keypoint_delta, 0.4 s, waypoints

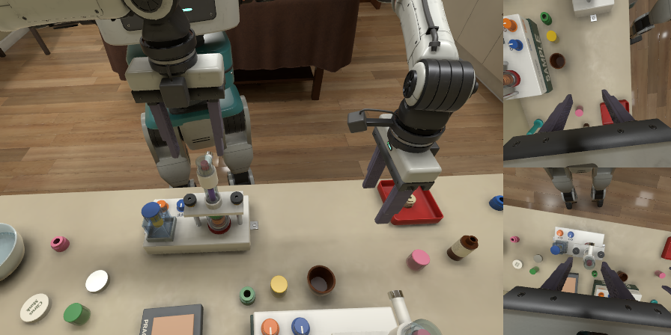R -113 354 355, 0 100 0, 100 0 3, 70. L 228 466 309, 0 100 0, -2 0 100, 72. Base. Camera 663, -3 76 65, 100 4 0

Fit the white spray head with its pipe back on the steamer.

R456471542500499502500499502 L500500500 B500500500
